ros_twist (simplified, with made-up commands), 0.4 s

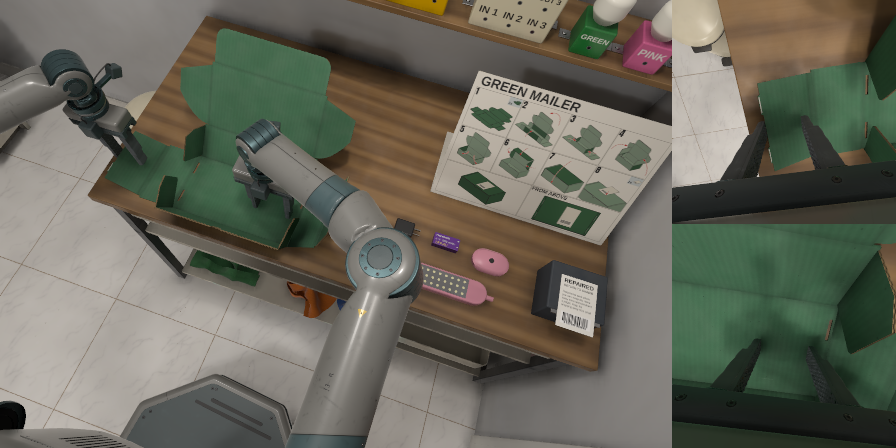R 653 71 735, 0 0 -100, 9 -100 0, 70. L 621 433 757, 1 -6 -100, 9 -99 6, 53. Base. Camera 280 -210 1659, 39 13 -91, 41 -91 5

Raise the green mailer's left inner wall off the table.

right_twist: {linear: {x: 0.000, y: 0.000, z: 0.000}, angular: {x: 0.00, y: 0.00, z: 0.00}}
right_gripper: {position: 0.070}
left_twist: {linear: {x: 0.010, y: -0.098, z: 0.069}, angular: {x: -0.08, y: -0.01, z: 0.01}}
left_gripper: {position: 0.050}
cmd_vel: {linear: {x: 0.000, y: 0.000}, angular: {z: -0.001}}
